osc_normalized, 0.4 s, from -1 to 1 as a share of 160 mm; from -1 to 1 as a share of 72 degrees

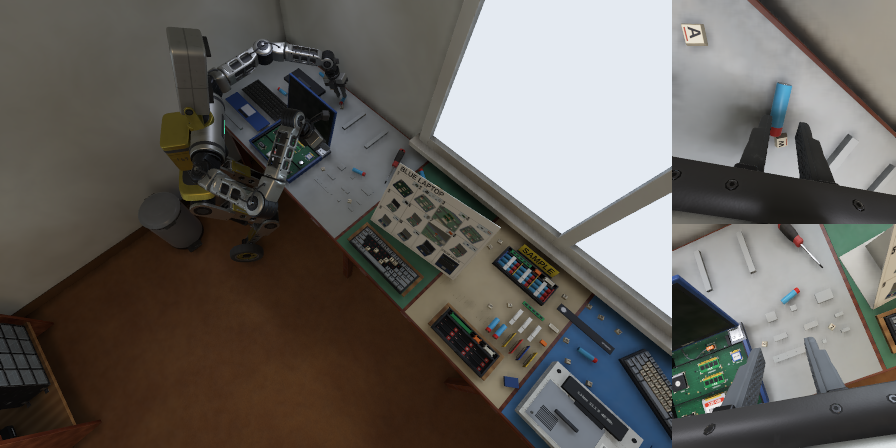R 489 -169 313, 43 19 -88, 41 -91 0, 44. L 638 332 51, 29 -9 -95, 80 -53 29, 27. Base. Camera 446 -934 1268, 4 41 -91, 99 -15 -2

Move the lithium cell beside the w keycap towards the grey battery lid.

[0.000, 0.000, 0.000, 0.000, 0.000, 0.000, 0.21, 0.021, 0.003, -0.172, 0.000, 0.000, 0.003, 0.51, 0.000, 0.000, 0.000]
